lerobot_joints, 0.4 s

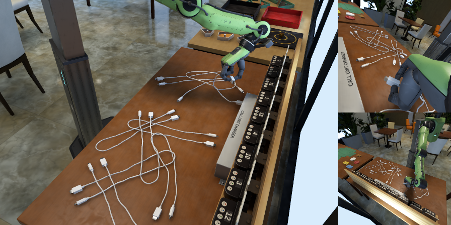R joints 50 39 22 -113 164, 377 -578 936, -12 -22 -97, -95 32 4, 1, tips 18 34 106, 19 56 107, 7 45 63, -10 43 55. Torso joints 802. Base. Camera -299 -1208 1536, 40 65 -65, 86 -52 1
{"j1.pos": 49.6, "j2.pos": 38.9, "j3.pos": 21.7, "j4.pos": -113.2, "j5.pos": 163.8, "grip.pos": 1, "thumb_x.pos": 17.6, "thumb_y.pos": 34.1, "thumb_z.pos": 106.3, "index_x.pos": 18.6, "index_y.pos": 56.1, "index_z.pos": 107.4, "middle_x.pos": 6.7, "middle_y.pos": 44.8, "middle_z.pos": 62.6, "ring_x.pos": -10.0, "ring_y.pos": 42.8, "ring_z.pos": 55.5, "t1.pos": 802.3, "forward.pos": 0.0, "left.pos": 0.0, "turn_left.pos": 0.0}

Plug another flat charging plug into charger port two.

{"j1.pos": 40.3, "j2.pos": 36.9, "j3.pos": 22.8, "j4.pos": -113.1, "j5.pos": 164.0, "grip.pos": 0, "thumb_x.pos": 18.4, "thumb_y.pos": 39.1, "thumb_z.pos": 103.3, "index_x.pos": 19.8, "index_y.pos": 51.8, "index_z.pos": 105.5, "middle_x.pos": 6.7, "middle_y.pos": 44.8, "middle_z.pos": 62.6, "ring_x.pos": -9.9, "ring_y.pos": 42.8, "ring_z.pos": 55.4, "t1.pos": 802.3, "forward.pos": 0.0, "left.pos": 0.0, "turn_left.pos": 0.0}
